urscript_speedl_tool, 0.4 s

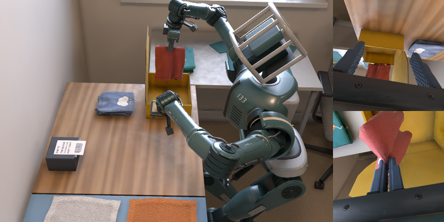R 45 942 1505, -11 99 9, -1 9 -100, 5. L 27 1002 1118, 0 82 58, -100 -5 7, 80. Base. Camera 1220, 2 66 75, 100 -3 0

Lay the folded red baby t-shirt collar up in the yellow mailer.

speedl(in_tool([0.002, -0.137, 0.015, 0.08, 0.00, 0.00]), a=5) # right
rq_move(240) # right
speedl(in_tool([-0.072, 0.006, 0.028, 0.01, 0.11, -0.02]), a=5) # left
rq_move(70) # left
set_base([0.000, 0.000, 0.000])
